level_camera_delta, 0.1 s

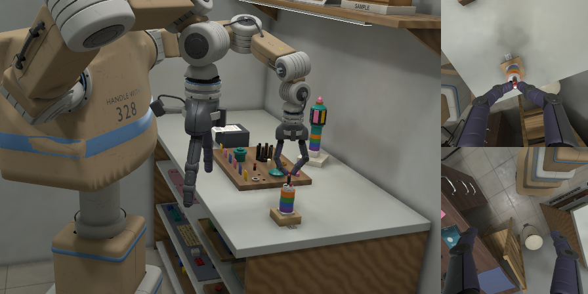R -21 346 796, 0 100 0, 20 0 98, 126, tips 0 -74 146, 0 74 147. L 226 544 1349, 3 100 -1, 100 -3 -2, 5, tips 0 12 145, 0 -9 146. Base. Camera 701, 2 34 94, 100 -5 0

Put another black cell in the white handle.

R500500500500500500500 L500511500500500500495t500491496i500514493 B500500500
